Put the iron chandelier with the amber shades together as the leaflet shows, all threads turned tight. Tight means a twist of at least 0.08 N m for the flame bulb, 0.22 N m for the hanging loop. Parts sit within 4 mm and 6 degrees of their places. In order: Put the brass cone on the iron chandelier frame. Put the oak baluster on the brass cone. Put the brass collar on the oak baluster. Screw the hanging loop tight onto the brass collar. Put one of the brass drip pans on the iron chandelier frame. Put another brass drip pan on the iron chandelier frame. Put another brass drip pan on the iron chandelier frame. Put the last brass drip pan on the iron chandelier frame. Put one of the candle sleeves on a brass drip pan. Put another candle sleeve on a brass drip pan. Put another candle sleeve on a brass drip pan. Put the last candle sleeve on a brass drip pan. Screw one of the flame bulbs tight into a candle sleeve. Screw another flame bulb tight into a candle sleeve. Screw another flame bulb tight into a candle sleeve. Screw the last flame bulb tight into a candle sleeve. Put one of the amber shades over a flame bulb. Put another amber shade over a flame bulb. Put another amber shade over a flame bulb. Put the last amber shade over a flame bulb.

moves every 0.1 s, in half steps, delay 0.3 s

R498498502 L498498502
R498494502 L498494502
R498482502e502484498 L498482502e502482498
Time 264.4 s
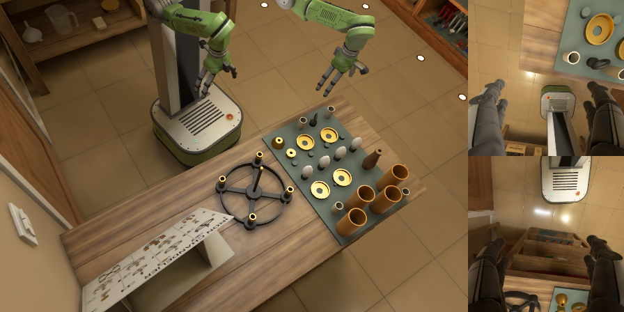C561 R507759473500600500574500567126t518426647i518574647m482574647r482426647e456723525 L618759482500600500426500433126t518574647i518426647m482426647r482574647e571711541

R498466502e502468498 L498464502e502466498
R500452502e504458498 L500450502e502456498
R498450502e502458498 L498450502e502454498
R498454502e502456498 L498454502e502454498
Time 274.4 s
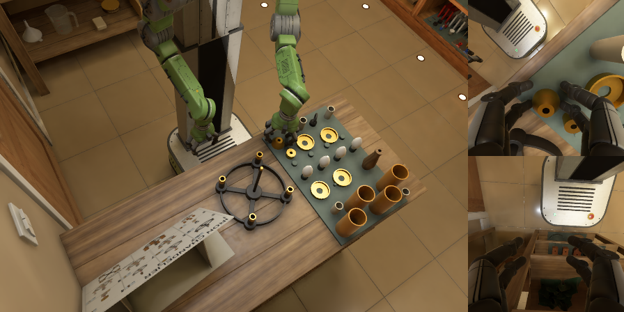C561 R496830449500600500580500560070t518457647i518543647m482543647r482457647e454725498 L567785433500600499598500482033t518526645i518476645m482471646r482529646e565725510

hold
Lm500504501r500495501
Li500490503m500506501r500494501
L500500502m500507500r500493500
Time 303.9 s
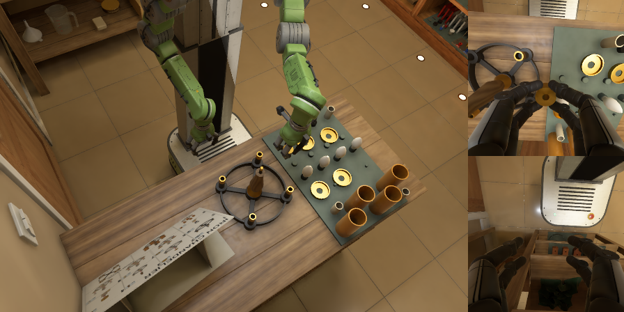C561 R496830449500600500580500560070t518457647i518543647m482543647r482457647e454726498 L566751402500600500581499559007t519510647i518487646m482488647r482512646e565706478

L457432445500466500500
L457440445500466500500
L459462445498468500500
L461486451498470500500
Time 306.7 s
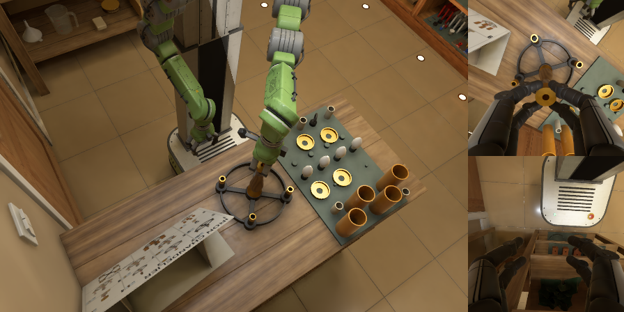C561 R496830449500600500580500560070t518457647i518543647m482543647r482457647e454726498 L542736379500600501543499590007t519510647i518487646m482488647r482512646e554690453

hold
hold
hold
L502498502
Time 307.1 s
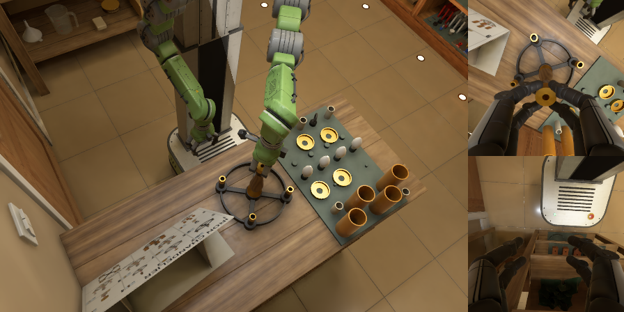C561 R496830448500600500580500560070t518457647i518543647m482543647r482457647e454726498 L542737379500600501543499590007t519510647i518487646m482488647r482512646e554691453

L502500502t499490495i501514493m501514494r501487494
L500512502t499481491i501526486m501526487r501475487
L500524504t499473483i501537475m501538475r501463476
L500528504t499472483i501538475r501463476
L500524504t499479488i500530483m500530483r500471483
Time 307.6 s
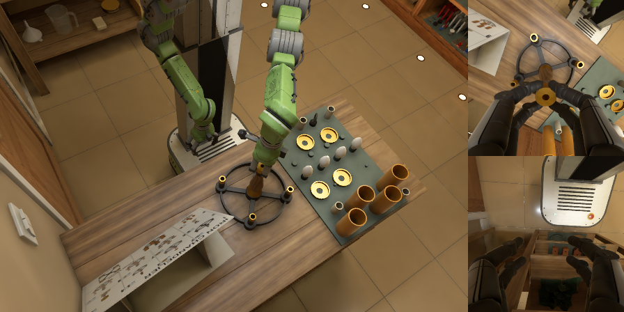C561 R496830449500600500580500560070t518457647i518543647m482543647r482457647e454726498 L542737379500600501543499590007t519510647i518487646m482488647r482512646e554691453

L500512502t499494498i500511496m500511496r500490496
Lt499502500i500499500m500499500r500501500
Lt499502500i500499500m500498500r500502500
Lt500502500i500498500m500498500r500501500
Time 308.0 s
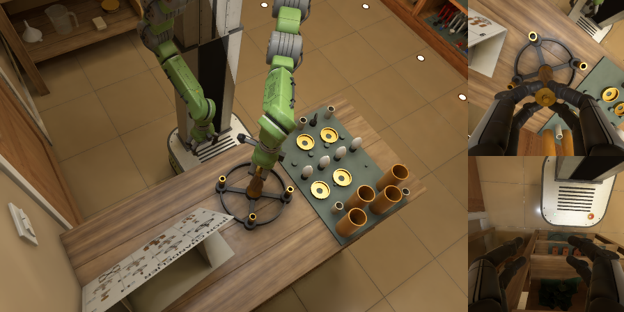C561 R496830448500600500580500560070t518457647i518543647m482543647r482457647e454726498 L542742379500600502543499590004t519508646i518488645m482490646r482510646e554694453

Lt500502500i500498500m500498500r500502500
Lt500506500i500494500m500494500r500505500
Lt499510500i500489500m500490500r500510500
Lt499509500i500492500m500492500r500509500
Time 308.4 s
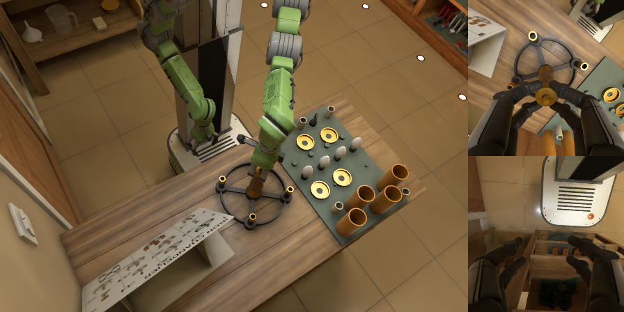C561 R496830449500600500580500560070t518457647i518543647m482543647r482457647e454726498 L542743379500600501543499590010t519512647i518486646m482487647r482513646e554694453

Lt499504500i500497500m500496500r500504500
hold
Lt500499500
Li500501501
